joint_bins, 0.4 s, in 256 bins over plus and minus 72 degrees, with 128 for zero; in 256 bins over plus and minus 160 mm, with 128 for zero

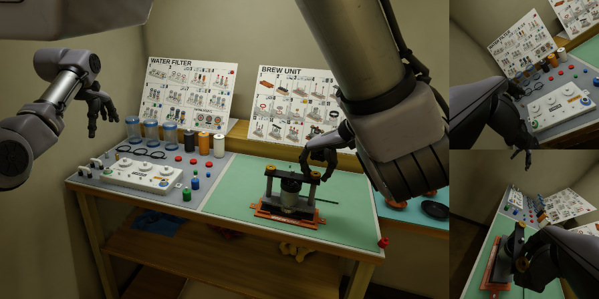R joints -1 35 92 67 -72 -64, 416 -391 155, 0 -1 -100, 51 86 -1, 30, tips 15 24 124, 23 70 125, 5 70 125, -11 40 66, -27 38 59. L joints -5 -12 117 -9 -74 -6, 436 223 236, 0 0 -100, -100 0 0, 96, tips 15 12 123, 26 -105 124, 5 -106 125, -16 -106 122, -40 -102 103. Torso joints 720. Base. Camera -264 -261 569, 87 15 -47, 18 -98 1

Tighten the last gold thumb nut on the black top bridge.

159 114 96 112 73 53 58 128 131 128 128 125 128 128 125 128 128 128 128 128 128 128 128 128 128 128 128 128 255 128 128 128 128 128 128 128 128 128 128 128 128 128 128 128 128 128 128 128
